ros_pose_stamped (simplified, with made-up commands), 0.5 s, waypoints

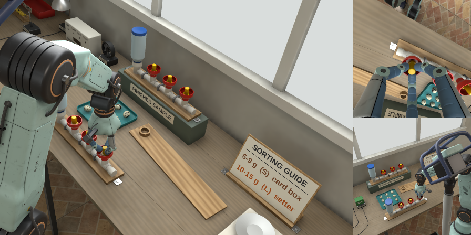R 302 202 101, 1 0 -100, -1 100 0, 14, tips 0 -16 146, 12 7 146, -13 8 146. Base. Camera -85 -510 927, 53 56 -64, 79 -60 12
pose: {position: {x: 0.3019, y: 0.2020, z: 0.1010}, orientation: {x: -0.004, y: 1.000, z: 0.002, w: 0.003}}
gripper: {position: 0.0141}
thumb: {thumb_x: 0.0000, thumb_y: -0.0155, thumb_z: 0.1464}
index: {index_x: 0.0123, index_y: 0.0071, index_z: 0.1461}
middle: {middle_x: -0.0133, middle_y: 0.0077, middle_z: 0.1463}
base: {forward: 0.0000, left: 0.0000, turn_left: 0.000}

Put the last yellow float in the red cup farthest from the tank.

pose: {position: {x: 0.3018, y: 0.2019, z: 0.1441}, orientation: {x: -0.004, y: 0.999, z: 0.019, w: 0.026}}
gripper: {position: 0.0464}
thumb: {thumb_x: 0.0000, thumb_y: -0.0345, thumb_z: 0.1461}
index: {index_x: 0.0296, index_y: 0.0172, index_z: 0.1459}
middle: {middle_x: -0.0295, middle_y: 0.0167, middle_z: 0.1461}
base: {forward: -0.0001, left: 0.0000, turn_left: 0.000}
